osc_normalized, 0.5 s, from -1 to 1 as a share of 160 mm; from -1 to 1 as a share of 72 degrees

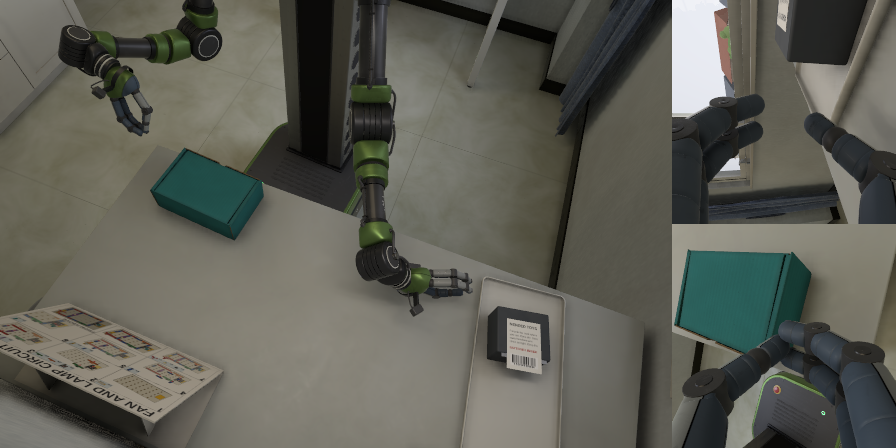R 517 -195 950, 35 54 -77, 33 -84 -44, 0, tips 0 -5 145, 12 5 146, -12 4 147. L 525 685 875, -36 92 -17, 7 -16 -99, 30, tips 0 24 145, 12 -23 146, -12 -23 147. Base. Camera 1042 563 1904, -46 -18 -87, -44 90 4

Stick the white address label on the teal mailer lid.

[-0.005, -0.020, -0.001, 0.002, -0.001, 0.000, 1.00, 0.000, 0.000, 0.000, 0.000, 0.000, 0.000, 0.000, 0.000, 0.000, -0.004, -0.018, 0.017, 0.003, -0.001, 0.000, 0.53, 0.000, 0.000, 0.000, 0.000, 0.000, 0.000, 0.000, 0.000, 0.000, 0.064, 0.178, -0.017]
